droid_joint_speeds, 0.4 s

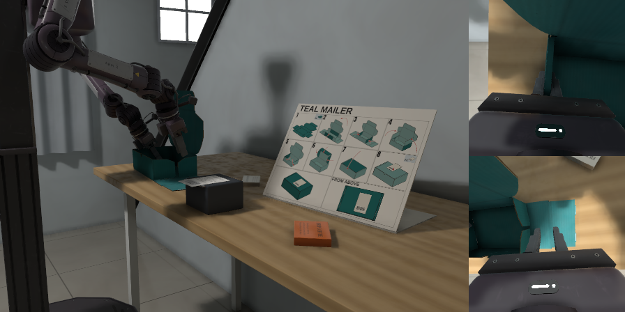R joints -26 25 -11 108 -25 -49 49, 360 -188 112, 36 16 -92, 1 -99 -16, 25. L joints 17 37 -83 86 15 -47 73, 391 141 32, 53 0 -85, 0 -100 0, 9. Torso joints 945. Base. Camera -145 -1470 329, 47 87 -17, 88 -48 0

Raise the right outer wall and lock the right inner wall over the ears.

[0.58, 0.02, 0.55, -1.06, -1.37, 0.87, 0.33, 0.94, -0.04, 0.21, 0.07, 0.06, -0.07, 0.16, 0.05, 1.00, -0.001, 0.000, 0.000, 0.000]
